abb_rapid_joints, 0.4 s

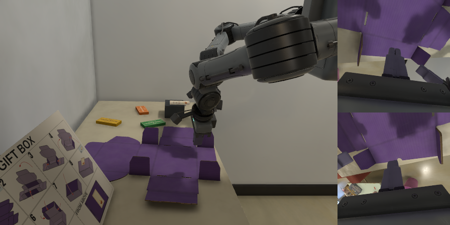R joints 79 44 -105 119 -48 -12 -13, 381 -73 122, 5 43 -90, -16 -89 -43, 0. L joints 82 38 -106 110 -48 -7 -11, 425 55 126, 5 -42 -91, 19 -88 42, 0. Torso joints 458. Base. Camera 465 879 510, 7 -94 -33, -100 -8 3
T_ROB_R: MoveAbsJ [79.2,43.7,-105.0,119.0,-48.0,-12.2,-13.2], vmax, fine, tool0;
T_ROB_R: g_MoveTo 0.0;
T_ROB_L: MoveAbsJ [82.0,38.1,-105.6,110.4,-48.1,-6.5,-11.3], vmax, fine, tool0;
T_ROB_L: g_MoveTo 0.0;
Set_torso [458.1];
Set_base [0.0,0.0,0.0];

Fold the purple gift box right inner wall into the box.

T_ROB_R: MoveAbsJ [74.5,33.4,-102.6,123.1,-51.6,-31.8,20.8], vmax, fine, tool0;
T_ROB_L: MoveAbsJ [82.2,35.6,-102.2,98.4,-50.0,-6.2,8.8], vmax, fine, tool0;
T_ROB_L: g_MoveTo 15.0;
Set_torso [456.3];
